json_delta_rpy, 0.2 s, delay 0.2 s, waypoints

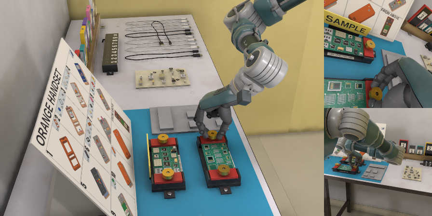R 447 -15 45, 1 1 -100, 87 -50 0, 17, tips 14 30 124, 23 61 125, 6 64 125, -10 43 56, -22 41 51. Base. Camera 631 740 616, -7 -84 -54, -100 9 -2

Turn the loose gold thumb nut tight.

{"arm": {"position": {"x": -0.5, "y": -1.0, "z": 0.2}, "rotation": {"roll": -0.4, "pitch": 0.2, "yaw": -1.6}, "grip": 0.03, "thumb": {"thumb_x": 1.9, "thumb_y": 13.0, "thumb_z": -3.2}, "index": {"index_x": -1.0, "index_y": -4.1, "index_z": -1.3}, "middle": {"middle_x": -0.2, "middle_y": -6.1, "middle_z": -2.1}, "ring": {"ring_x": -0.1, "ring_y": 0.2, "ring_z": -0.4}, "little": {"little_x": 0.4, "little_y": -0.1, "little_z": 0.5}}, "base": {"forward": -0.1, "left": 0.0, "turn_left": 0.0}}
